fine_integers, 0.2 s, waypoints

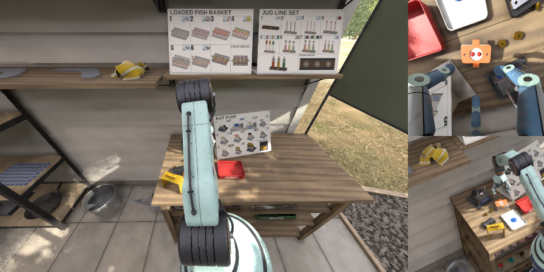R -34 -564 134, 1 1 -100, 69 -72 0, 79, tips 0 -51 146, 40 23 146, -39 22 145. Base. Head -90 38. Camera -26 124 718, 0 -79 -61, -100 0 0
-3432,-56439,13403,-29105,-11647,-276,7925,0,-5147,14642,4007,2306,14608,-3921,2244,14538,0,0,0,-15666,6552

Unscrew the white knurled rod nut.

-2943,-56448,17603,-28937,-11592,-486,5993,0,-4247,14442,3007,1706,13508,-2721,1544,13238,10,-32,0,-15584,6558
